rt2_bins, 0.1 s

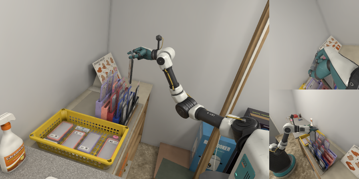R 592 -579 1343, 88 27 -38, 33 -94 9, 40, tips 14 19 124, 21 42 63, 3 106 125, -10 38 59, -21 38 54. Base. Camera 433 460 1650, 9 -89 -45, -98 -16 13

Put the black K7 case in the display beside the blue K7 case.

0 123 113 122 128 125 115 187 128 128 128 128 128 128 128 128 128 128 128 128 128 128 128 128 128 128
